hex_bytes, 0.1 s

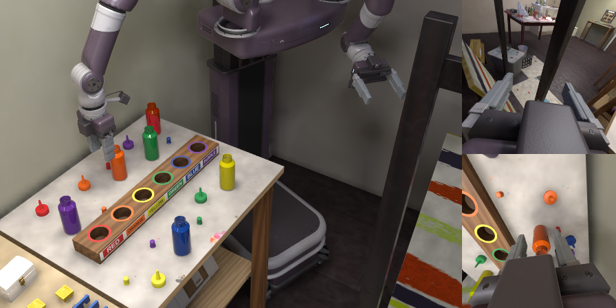R -346 880 1137, 1 100 1, -77 0 64, 50. L 423 786 1264, 25 26 -93, -97 0 -26, 94. Base. Camera 997, 0 62 79, 100 0 0

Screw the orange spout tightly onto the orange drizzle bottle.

8A58848AD7F57F48217718018037FC800800800000800800800
